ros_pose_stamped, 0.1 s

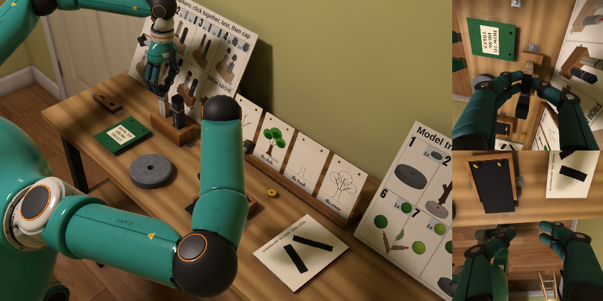R 388 -335 159, 0 -1 -100, -1 -100 1, 37, tips 0 -28 145, 12 27 146, -12 27 146. L 570 88 136, -10 -1 -100, 99 10 -10, 9, tips 0 12 144, 12 -14 146, -12 -15 145. Base. Camera -109 -860 980, 51 53 -68, 72 -69 1
right_pose: {position: {x: 0.3878, y: -0.3350, z: 0.1586}, orientation: {x: 1.000, y: -0.005, z: -0.002, w: 0.003}}
right_gripper: {position: 0.0372}
right_thumb: {thumb_x: 0.0000, thumb_y: -0.0277, thumb_z: 0.1453}
right_index: {index_x: 0.0115, index_y: 0.0265, index_z: 0.1461}
right_middle: {middle_x: -0.0115, middle_y: 0.0267, middle_z: 0.1465}
left_pose: {position: {x: 0.5699, y: 0.0880, z: 0.1359}, orientation: {x: -0.671, y: -0.740, z: 0.038, w: 0.031}}
left_gripper: {position: 0.0094}
left_thumb: {thumb_x: 0.0000, thumb_y: 0.0122, thumb_z: 0.1441}
left_index: {index_x: 0.0115, index_y: -0.0138, index_z: 0.1457}
left_middle: {middle_x: -0.0115, middle_y: -0.0148, middle_z: 0.1455}
base: {forward: 0.0000, left: 0.0000, turn_left: 0.000}

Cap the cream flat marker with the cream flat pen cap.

right_pose: {position: {x: 0.3881, y: -0.3350, z: 0.1585}, orientation: {x: 1.000, y: -0.005, z: -0.002, w: 0.003}}
right_gripper: {position: 0.0368}
right_thumb: {thumb_x: 0.0000, thumb_y: -0.0269, thumb_z: 0.1452}
right_index: {index_x: 0.0115, index_y: 0.0262, index_z: 0.1461}
right_middle: {middle_x: -0.0115, middle_y: 0.0268, middle_z: 0.1464}
left_pose: {position: {x: 0.5698, y: 0.0880, z: 0.1348}, orientation: {x: -0.671, y: -0.740, z: 0.038, w: 0.031}}
left_gripper: {position: 0.0123}
left_thumb: {thumb_x: 0.0000, thumb_y: 0.0139, thumb_z: 0.1443}
left_index: {index_x: 0.0115, index_y: -0.0156, index_z: 0.1460}
left_middle: {middle_x: -0.0115, middle_y: -0.0165, middle_z: 0.1457}
